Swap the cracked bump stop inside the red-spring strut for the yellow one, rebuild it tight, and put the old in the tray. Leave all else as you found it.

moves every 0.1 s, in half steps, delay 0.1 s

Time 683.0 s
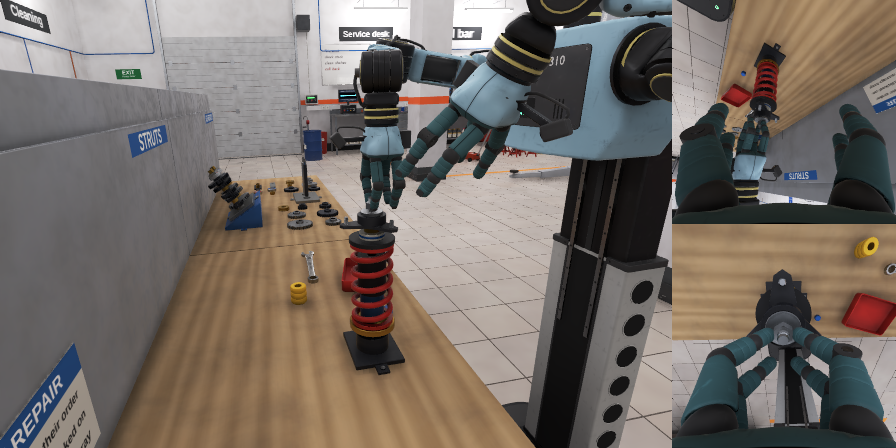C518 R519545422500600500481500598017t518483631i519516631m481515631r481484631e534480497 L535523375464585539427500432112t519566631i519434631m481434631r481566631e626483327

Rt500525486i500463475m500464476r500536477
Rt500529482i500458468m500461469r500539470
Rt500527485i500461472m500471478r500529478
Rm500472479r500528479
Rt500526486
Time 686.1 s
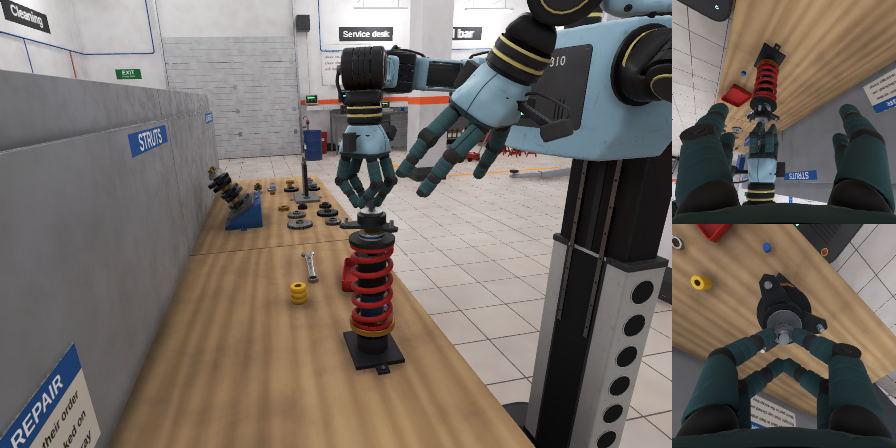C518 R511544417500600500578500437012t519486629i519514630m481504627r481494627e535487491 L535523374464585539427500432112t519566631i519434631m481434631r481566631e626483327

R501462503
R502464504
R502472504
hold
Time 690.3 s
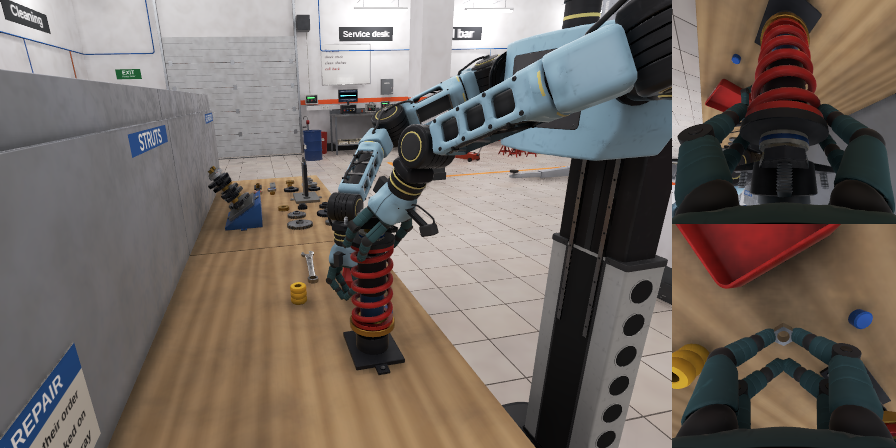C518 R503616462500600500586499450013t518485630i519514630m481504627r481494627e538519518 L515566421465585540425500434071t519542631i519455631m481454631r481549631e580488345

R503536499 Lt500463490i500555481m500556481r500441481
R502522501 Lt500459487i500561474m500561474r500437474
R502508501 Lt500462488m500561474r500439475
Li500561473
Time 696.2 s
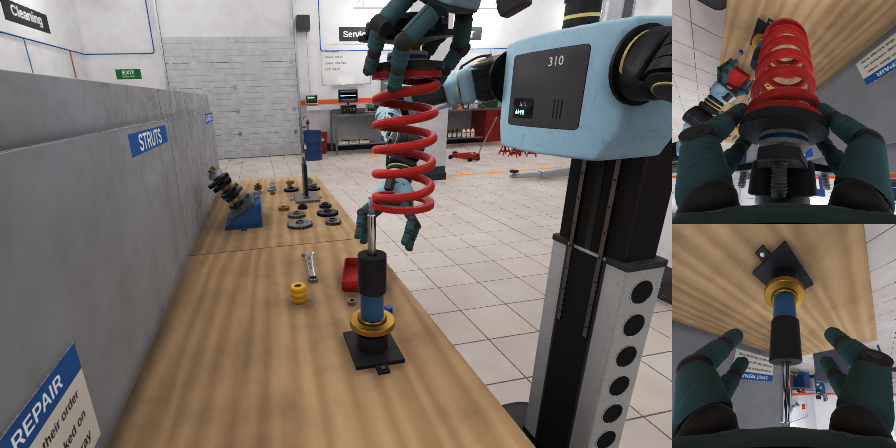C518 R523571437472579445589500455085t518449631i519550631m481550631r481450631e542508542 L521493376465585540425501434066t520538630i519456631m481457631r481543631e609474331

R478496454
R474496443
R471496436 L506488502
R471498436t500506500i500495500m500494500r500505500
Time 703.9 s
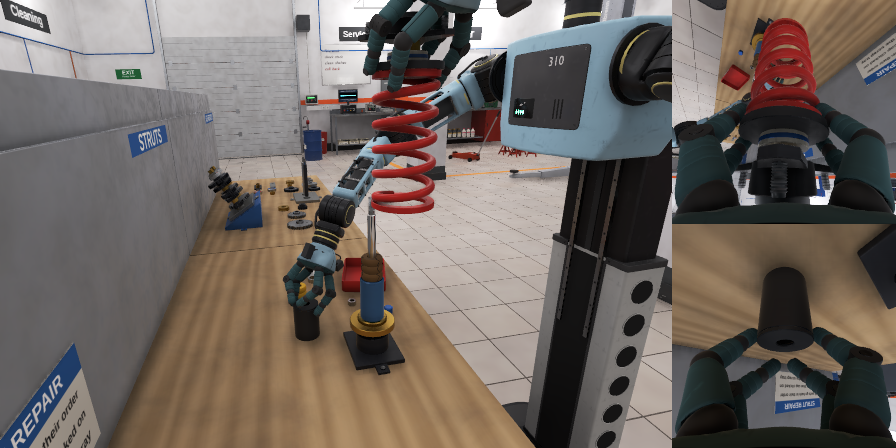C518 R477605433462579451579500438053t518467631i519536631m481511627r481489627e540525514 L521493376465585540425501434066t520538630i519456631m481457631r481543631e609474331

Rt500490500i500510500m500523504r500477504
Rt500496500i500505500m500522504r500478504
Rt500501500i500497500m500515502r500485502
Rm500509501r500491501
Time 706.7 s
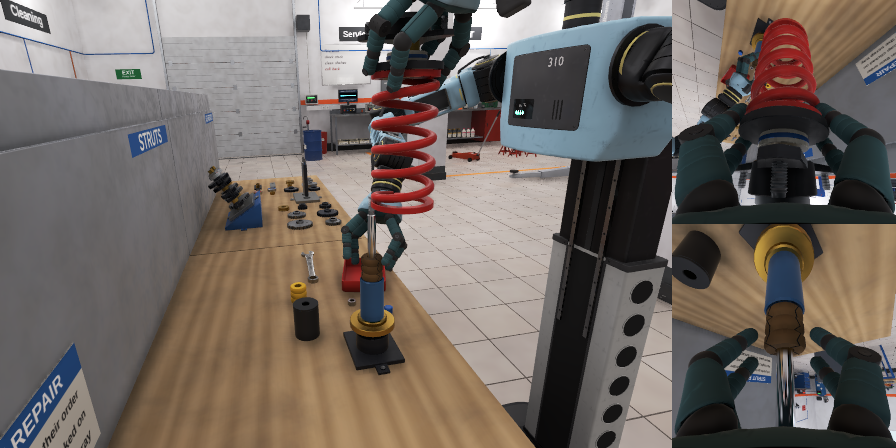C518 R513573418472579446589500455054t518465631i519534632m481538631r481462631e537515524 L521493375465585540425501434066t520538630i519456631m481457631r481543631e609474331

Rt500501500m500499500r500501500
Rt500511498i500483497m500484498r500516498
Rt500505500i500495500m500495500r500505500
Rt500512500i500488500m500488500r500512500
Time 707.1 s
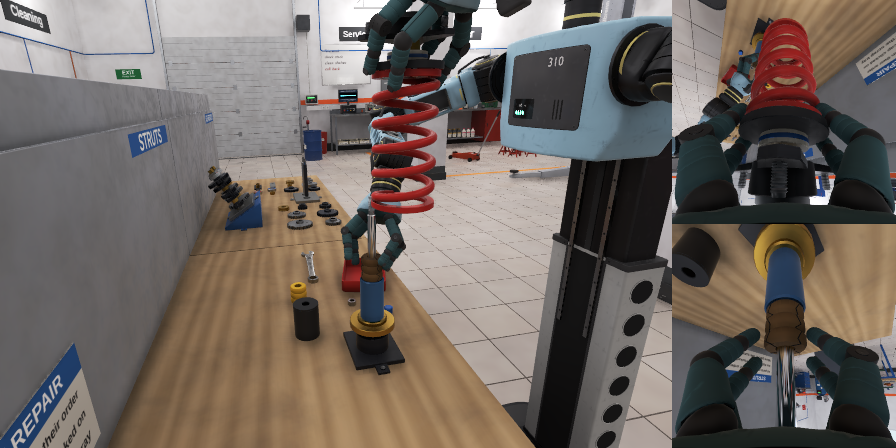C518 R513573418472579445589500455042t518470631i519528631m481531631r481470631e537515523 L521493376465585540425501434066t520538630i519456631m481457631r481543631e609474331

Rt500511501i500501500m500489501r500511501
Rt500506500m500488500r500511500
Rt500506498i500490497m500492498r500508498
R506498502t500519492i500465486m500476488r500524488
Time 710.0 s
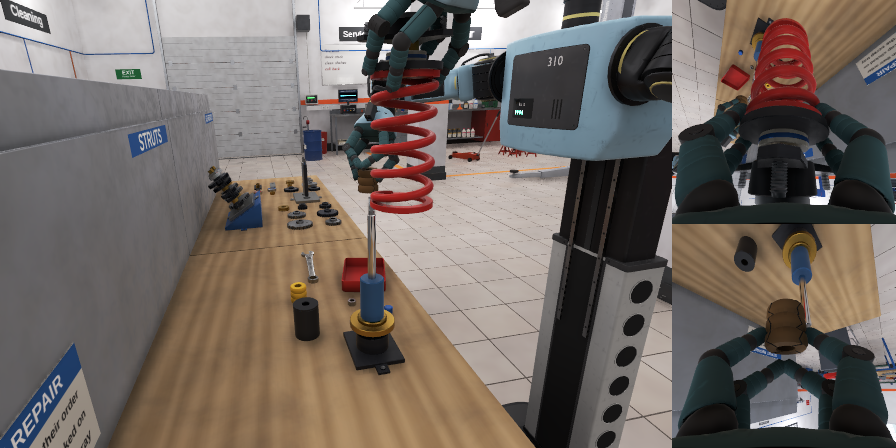C518 R513536441470578446588500452033t519477630i519527631m481505625r481495625e542498545 L521493376465585540425501434066t520538630i519456631m481457631r481543631e609473331

R504590600501506498500t499538479i501444460m500469474r500531474e563520570
R504594597501506498500i501444459e564512566
R503594594i501445459
R503594594500504500500i501445459
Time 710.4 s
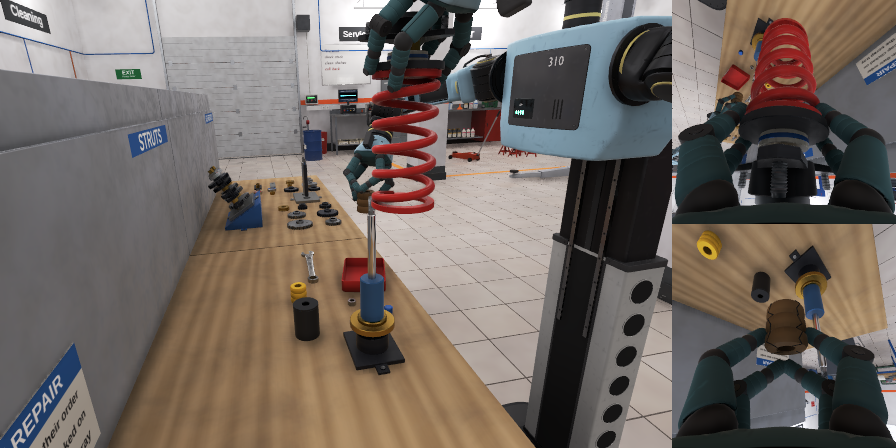C518 R513553459469579447586500449033t518477630i519527631m481505625r481495625e554502559 L521493376465585540425501434066t520538630i519456631m481457631r481543631e609474331

R504596593502506501500i501445459
R504598593502506501500i501445459
R503598592500506500500i501445459
R504596590500504500500i501445459
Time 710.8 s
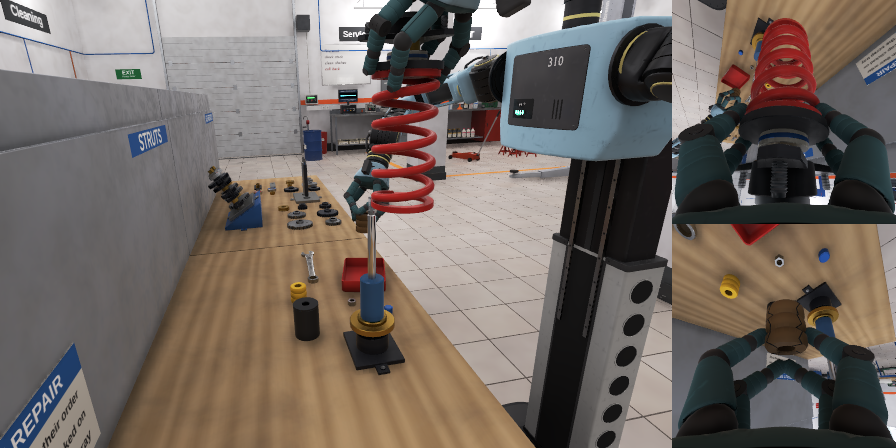C518 R513570475467579448584500447033t518477630i519527631m481505625r481495625e564503568 L521493376465585540425501434066t520538630i519456631m481457631r481543631e609474331

R504596590500506500500i501445459
R504596590i501445459
R503596587502506501500i501445459
R502588574i501445459
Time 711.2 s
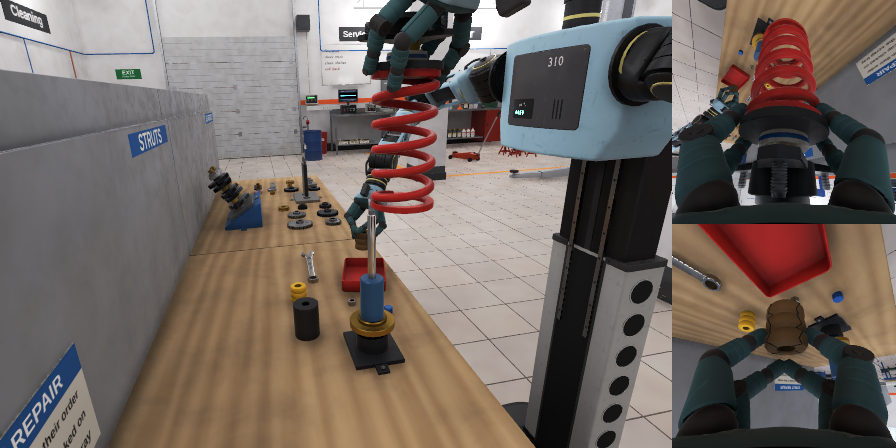C518 R512588490466578448583499444033t518477630i519527631m481505625r481495625e570503571 L521493376465585540425501434066t520538630i519456631m481457631r481543631e609474331

R503580556i501445459
R504568537500502500500i501445459
R504558519i501445459
R503552509i501445459
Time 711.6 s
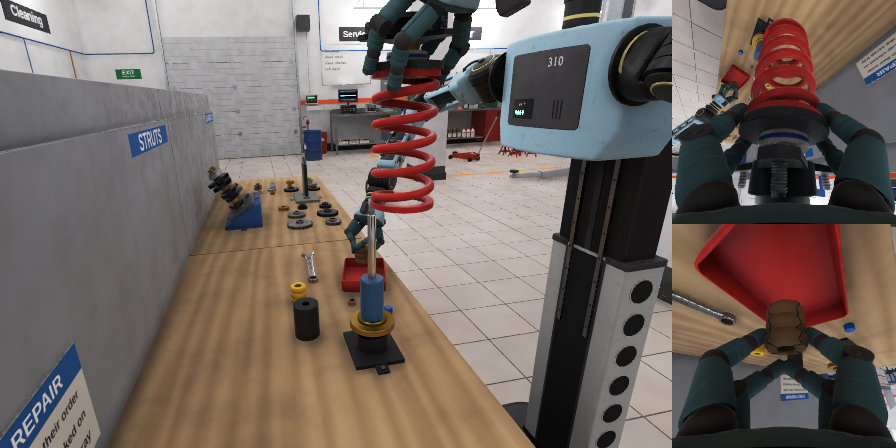C518 R512603500465578449582500443033t518477630i519527631m481505625r481495625e570506570 L521493376465585540425501434066t520538630i519456631m481457631r481543631e609474331

R502550504i501445459
R503544502i501445459
R503538502i501445459
R505524503i501445459
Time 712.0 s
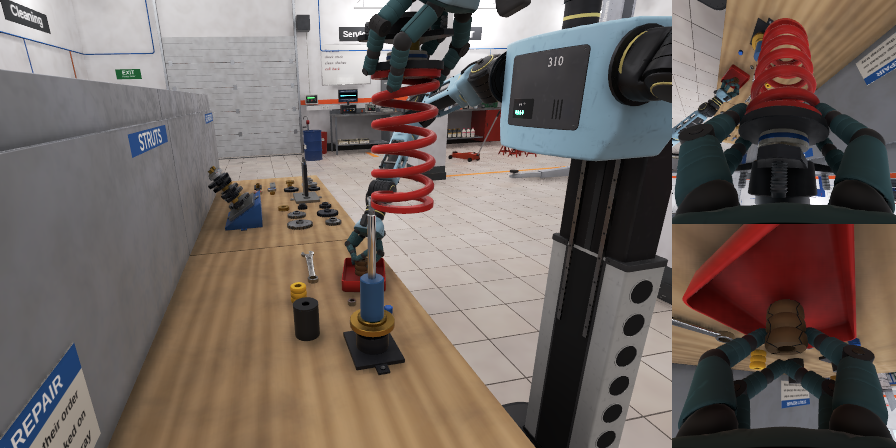C518 R512612500465578449582500443033t518477630i519527631m481505625r481495625e567511567 L521493376465585540425501434066t520538630i519456631m481457631r481543631e609474331

R503510502i501445459
Ri501445459
Ri501445459
Ri501445459
R503506499t500530486i501453473m500475481r500525481
Rt500511497i501482495m500491495r500509495
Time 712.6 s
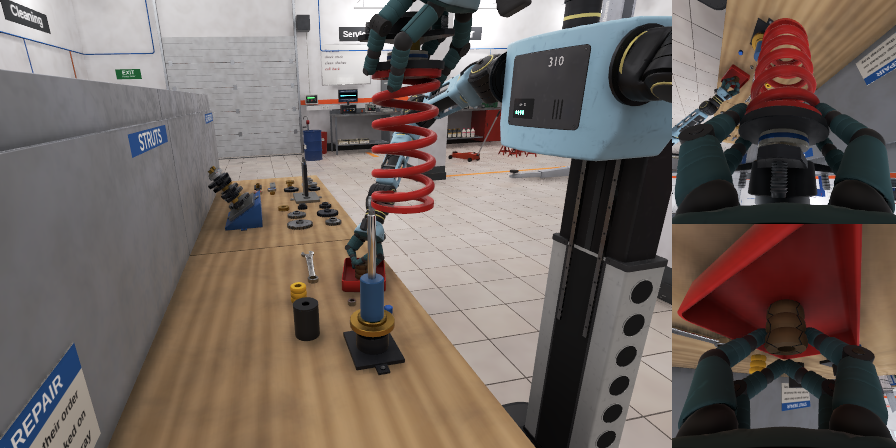C518 R512614500465579449582500442033t518477630i519527631m481505625r481495625e567513566 L521493376465585540425501434066t520538630i519456631m481457631r481543631e609474331

Rt500499500i500501500m500501500r500499500
Rt500497500i500503500m500503500r500497500
Rt500496500i500505500m500504500r500496500
R502502501500500500500t500490500i500509500m500518504r500482504
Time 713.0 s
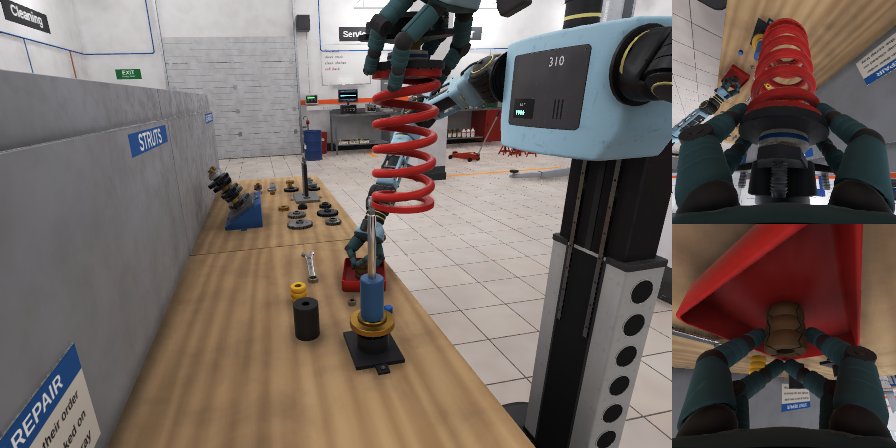C518 R512615500465579449582500442039t518474631i519529631m481508626r481493625e566513566 L521493376465585540425501434066t520538630i519456631m481457631r481543631e609474331

Ri500509500m500520505r500479505
Rt500496501i500503500m500519505r500481505
Ri500497500m500512503r500488503
Rm500507501r500493501
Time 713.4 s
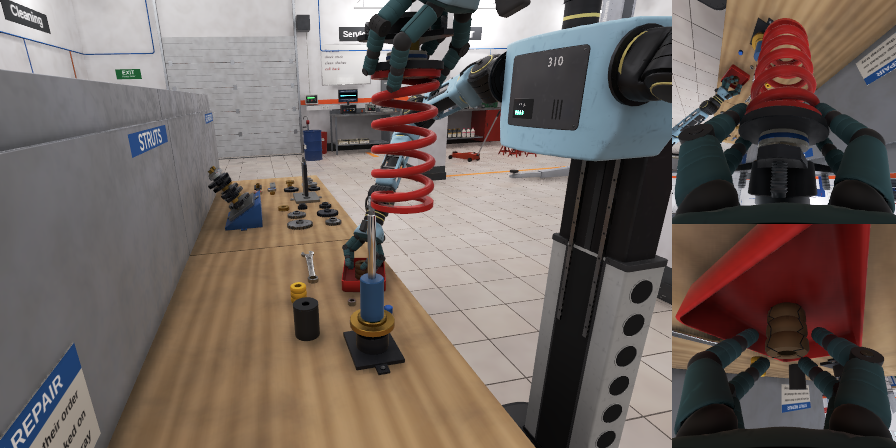C518 R512615500465579450582500442054t518466631i519536631m481526630r481474630e566514566 L521493376465585540425501434066t520538630i519456631m481457631r481543631e609474331

R503494499t501495500i500502500m500510501r500490501
R503474499m500509500r500491500
R501452498m500507500
R487438491500502500500t500493500i500508500m500508500r500492500
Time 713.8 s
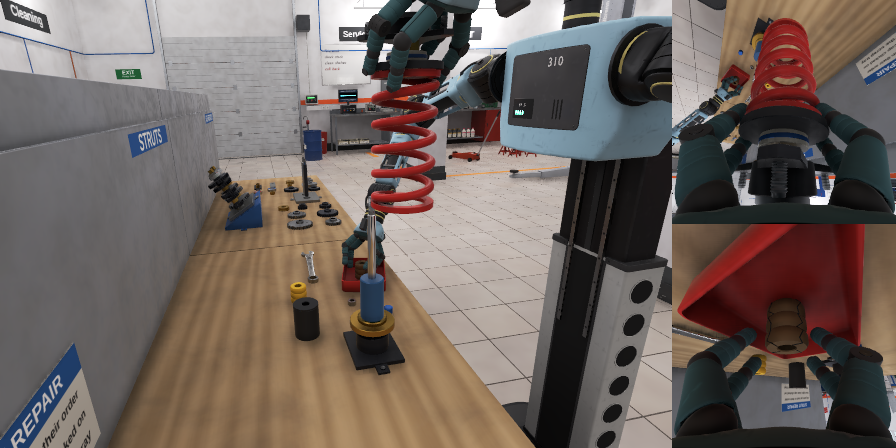C518 R512612500465579450582500442057t519463631i519536631m481536631r481464631e566513566 L521493376465585540425501434066t520538630i519456631m481457631r481543631e609474331

R472436484
R460450477499502502500i500505500m500505500r500495500
R452464472499504502500
R431476460e452508464
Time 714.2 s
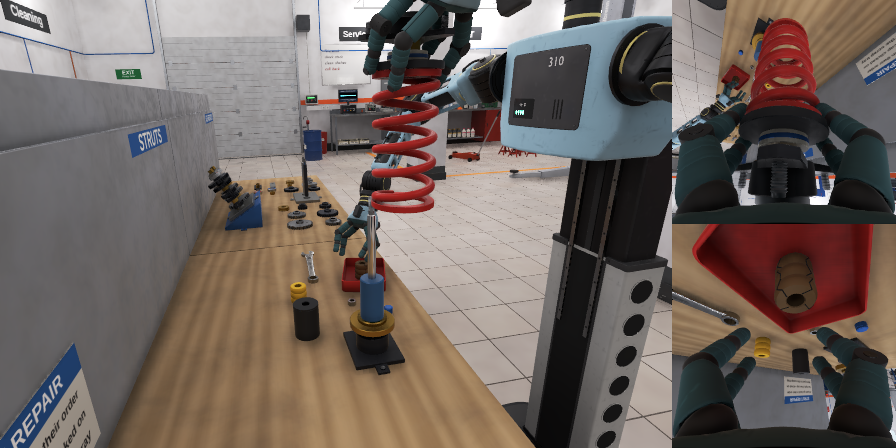C518 R507602497464579450581500442069t519457631i519542631m481542631r481458631e566508568 L521493376465585540425501434066t520538630i519456631m481457631r481543631e609474331

R409478449500506500500e436512449
R391482443500506500500
R388488440500508500500
R403502448
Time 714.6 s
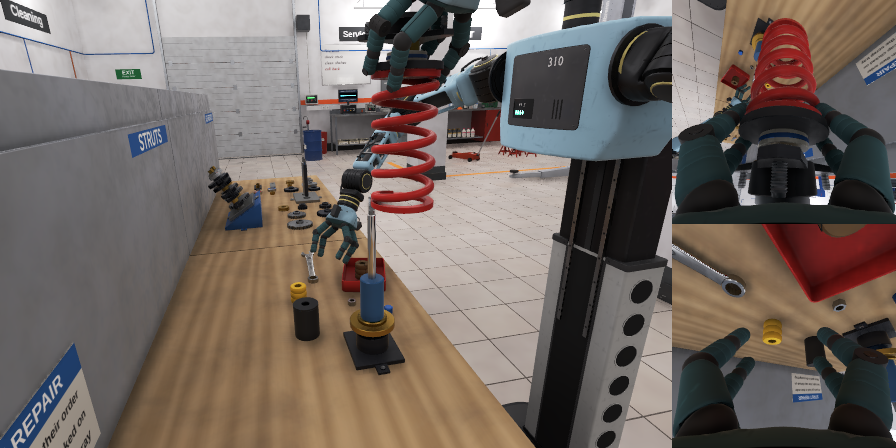C518 R490599488463579451579499439070t519457631i519542631m481543631r481457631e557510560 L521493376465585540425501434066t520538630i519456631m481457631r481543631e609474331

R426516459501506503500
R459528479
R485532494
R501524503
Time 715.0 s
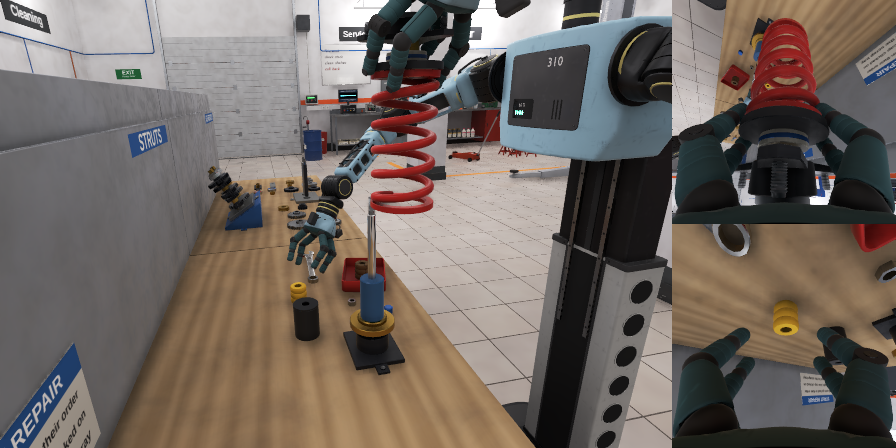C518 R477603481461579452578500437070t519457631i519542631m481543631r481457631e548515548 L521493376465585540425501434066t520538630i519456631m481457631r481543631e609474331

R505512503
R505502503500500500500
hold
hold
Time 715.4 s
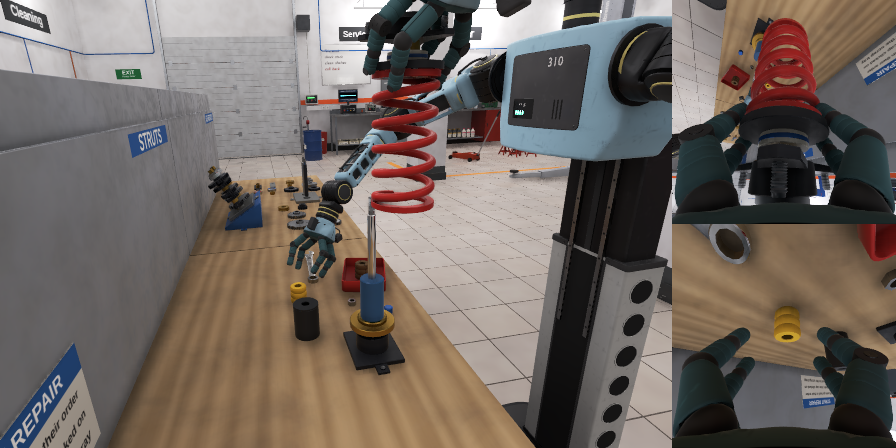C518 R477605481461579452577500437070t519457631i519542631m481543631r481457631e548517547 L521493376465585540425501434066t520538630i519456631m481457631r481543631e609474331

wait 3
R504498501
R506496499
hold
R504496501
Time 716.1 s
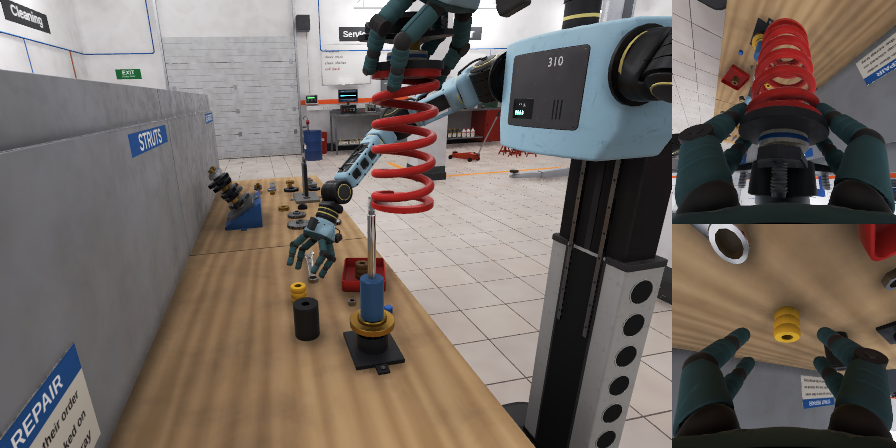C518 R477605481461579452577500437070t519457631i519542631m481543631r481457631e548517546 L521493376465585540425501434066t520538630i519456631m481457631r481543631e609474331

hold
hold
R495512487
R484526470
R476538457
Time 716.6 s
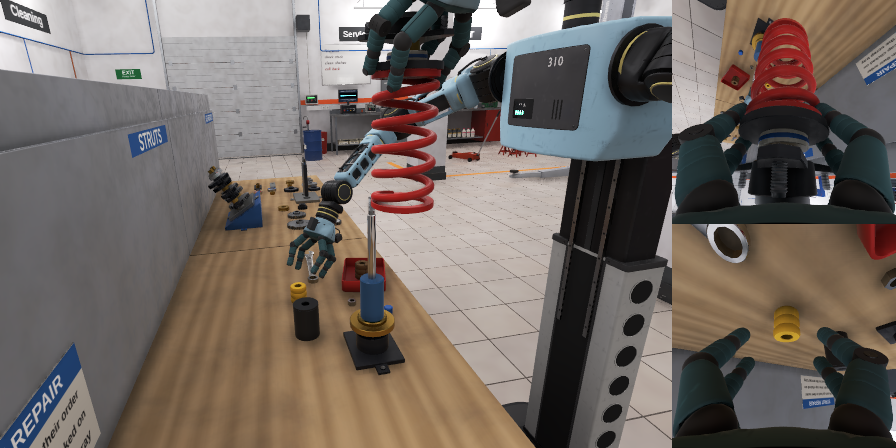C518 R476606480461579452577500437070t519457631i519542631m481543631r481457631e548518546 L521493376465585540425501434066t520538630i519456631m481457631r481543631e609474331

R471538454t500504500i500496500m500495500r500505500
R476532461
R482522470t500504500i500496500
R490510486t500504500i500495500m500495500r500505500
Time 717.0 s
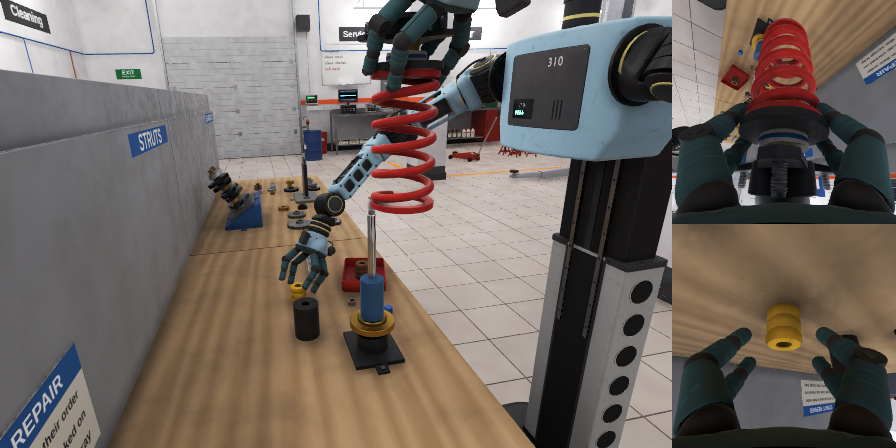C518 R471613472462579452578500437065t519459631i519540631m481540631r481460631e545525534 L521493376465585540425501434066t520538630i519456631m481457631r481543631e609474331

Rt500504500i500495500m500495500r500505500
R502498501t500505500m500496500r500504500
Rt500508499i500488498m500487498r500513498
Rt500504500i500495500m500495500r500505500
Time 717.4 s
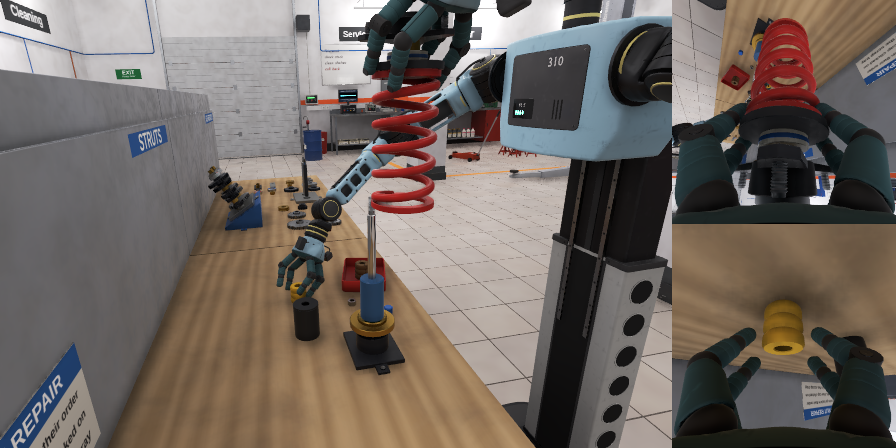C518 R469615470461579452578500437056t519464631i519536631m481535631r481465631e545527530 L521493376465585540425501434066t520538630i519456631m481457631r481543631e609474331

Rt500512500i500488500m500488500r500512500
Rt500512500i500489500m500489500r500511500
Rt500512500i500488500m500488500r500512500
Rt500505498i500492498m500492498r500508498
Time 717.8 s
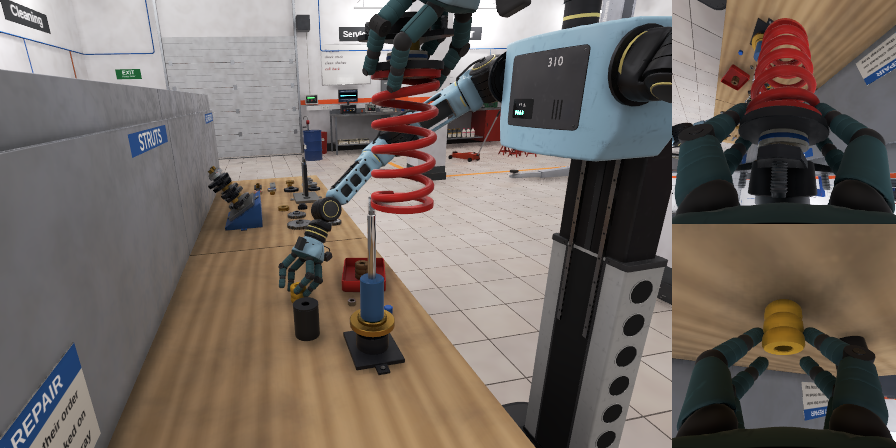C518 R469615470461579452577500437037t519474632i519527631m481524631r481476631e545527530 L521493376465585540425501434066t520538630i519456631m481457631r481543631e609474331

Rt500519492i500469487m500476489r500524489
Rt500532483i500452470m500462473r500538473
Rt500538479i500447461m500460467r500540467
Rt500536480i500447461m500470475r500530475
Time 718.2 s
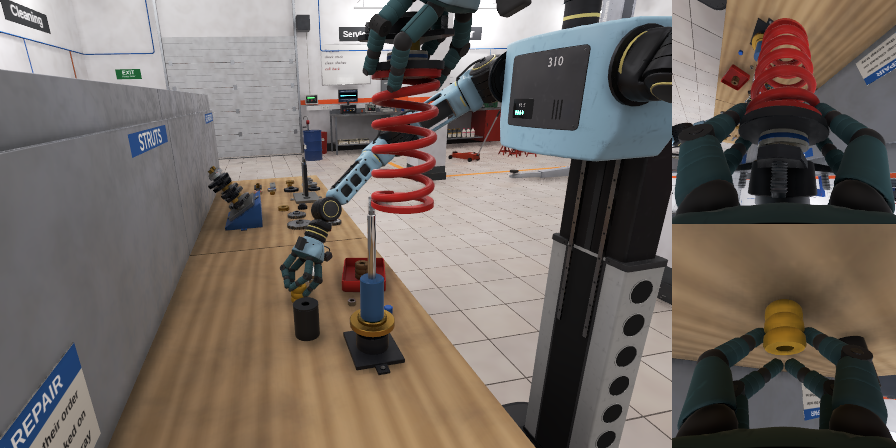C518 R469615470461579452577500437034t519476630i519526631m481505625r481495625e545527530 L521493376465585540425501434066t520538630i519456631m481457631r481543631e609474331

Rt500538480i500445459m500469475r500531475
hold
hold
R504474501
R507446497e487460523
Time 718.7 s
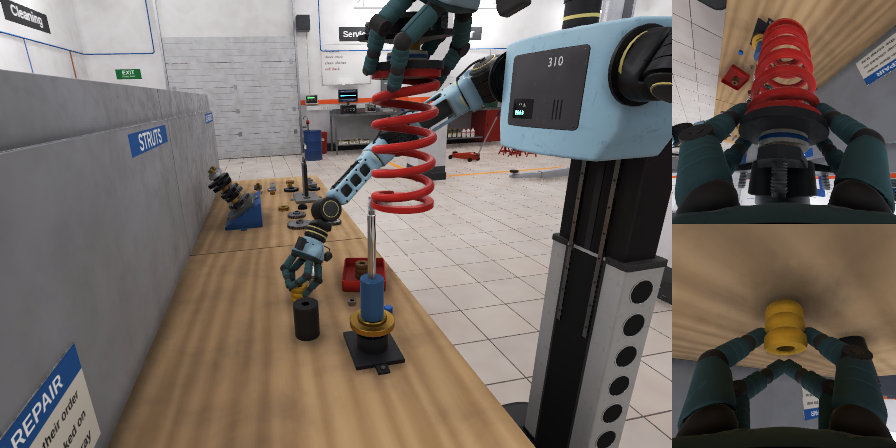C518 R469615470461579452577500437033t519477630i519526632m481505625r481495625e545527530 L521493376465585540425501434066t520538630i519456631m481457631r481543631e609474331

R516414487500498500500e481434538
R530394474500496500500e484422545
R540384462500494500500e487428540
R547380457498494499500e493436534
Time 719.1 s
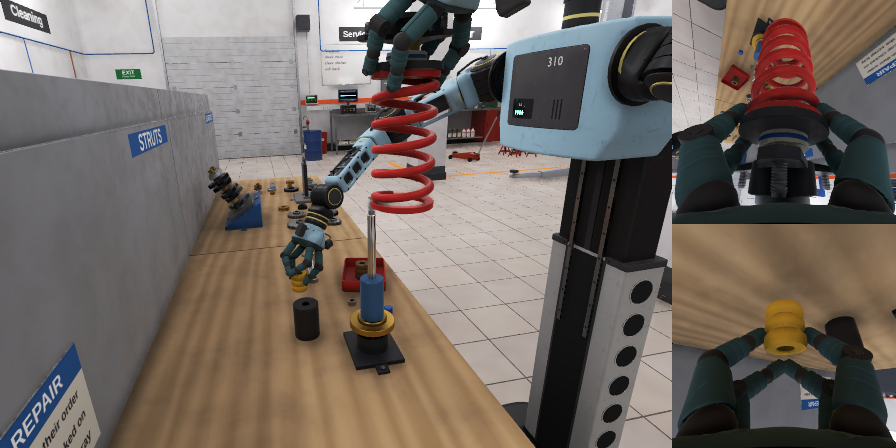C518 R471602467461579452578500437033t519477630i519526632m481505625r481495625e542517536 L521493376465585540425501434066t520538630i519456631m481457631r481543631e609474331

R549380453498492499500
R547380452498492499500
R546380451500492500500
R544380453500492500500
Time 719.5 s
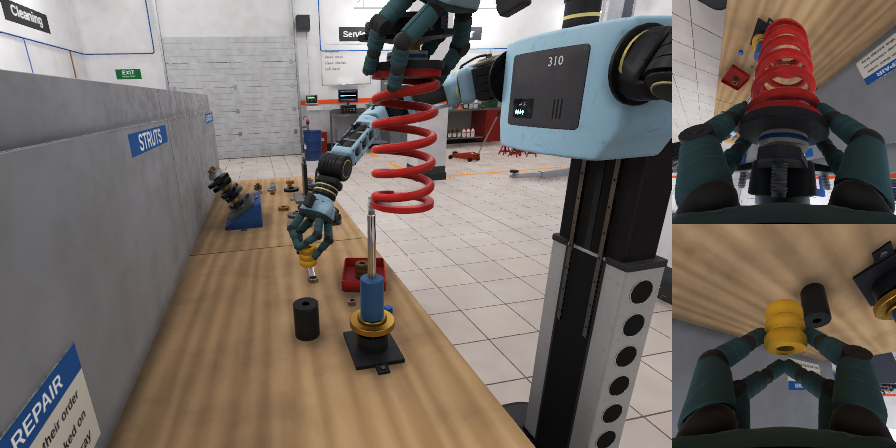C518 R478582459463579451580500440033t519477630i519526632m481505625r481495625e542506543 L521493376465585540425501434066t520538630i519456631m481457631r481543631e609473331

R546378451500492500500
R547380452500492500500e492454497
R548380451498492499500e490450490
R548382451498492499500
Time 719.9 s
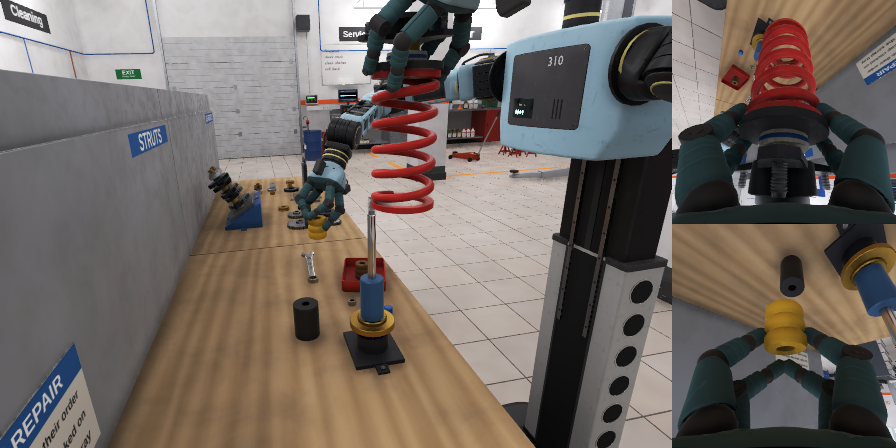C518 R486561450465579449583500444033t519477630i519526632m481505625r481495625e541499544 L521493376465585540425501434066t520538630i519456631m481457631r481543631e609473331

R549382449498492499500
R551384447500492500500
R553386447500492500500
R556390444500492500500
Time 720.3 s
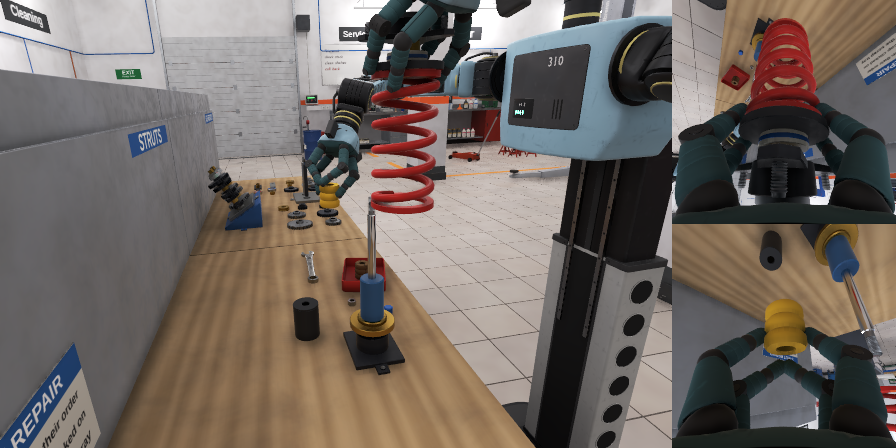C518 R494540441468579448585500447033t519477630i519526632m481505625r481495625e540490542 L521493376465585540425501434066t520538630i519456631m481457631r481543631e609473331

R560402437500492500500
R562420434498492499500e484458445
R562460434498492499500
R559496439499492502500
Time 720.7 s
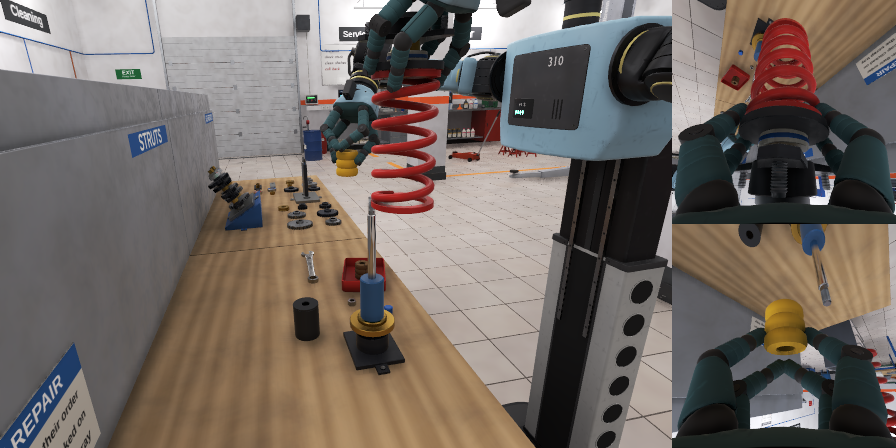C518 R504523429470579447587500451033t519477630i519526632m481505625r481495625e537483534 L521493376465585540425501434066t520538630i519456631m481457631r481543631e609473331

R550520452t499537481i500446458m500469474r500531474
R538524466
R524516483498498499500
hold
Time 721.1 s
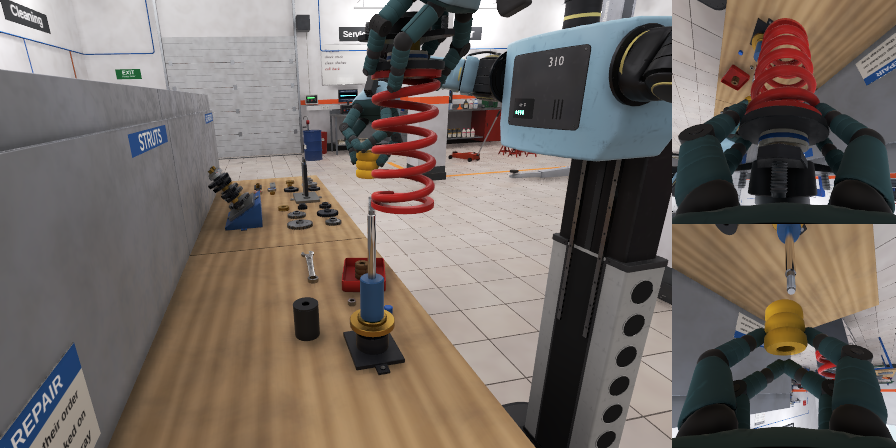C518 R512524419471579446589501454033t518477630i519526632m481505625r481495625e535481526 L521493375465585540425501434066t520538630i519456631m481457631r481543631e609473331

hold
hold
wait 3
R503498507
hold
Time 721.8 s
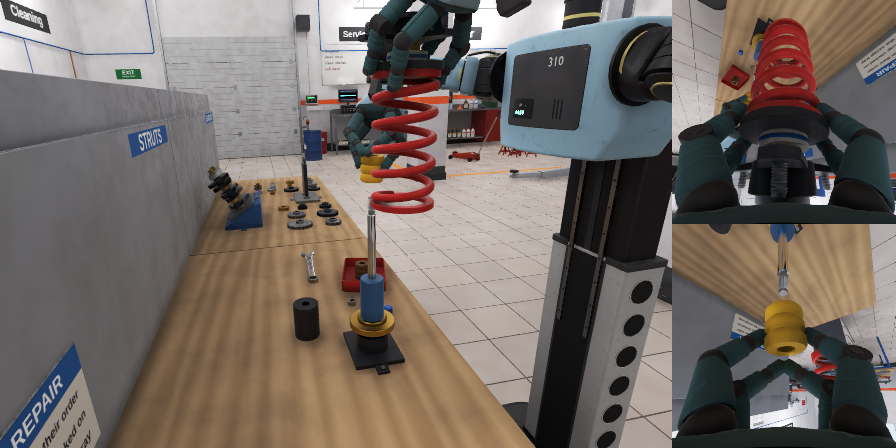C518 R513525418472579445589500455033t518477630i519526632m481505625r481495625e534482525 L521493376465585540425501434066t520538630i519456631m481457631r481543631e609473331

hold
hold
hold
R502516504
R502536504
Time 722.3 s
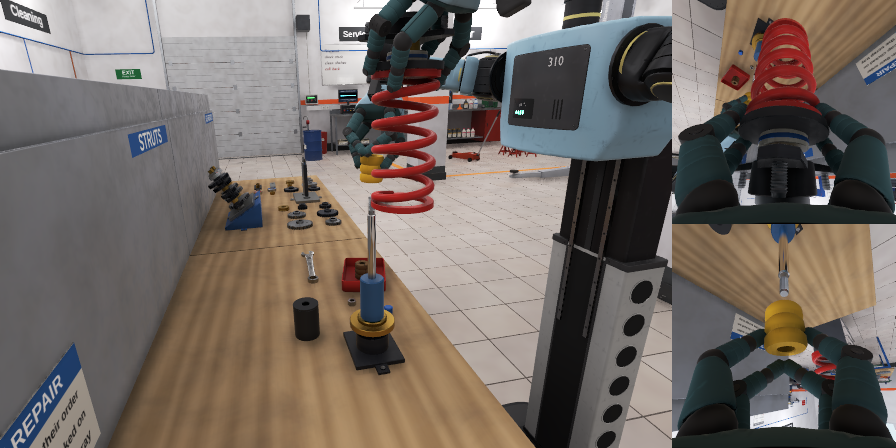C518 R513525418472579445589500455033t518477630i519526632m481505625r481495625e534482525 L521493376465585540425501434066t520538630i519456631m481457631r481543631e609473331

R502546504
R503544502
R505542503
R505540503
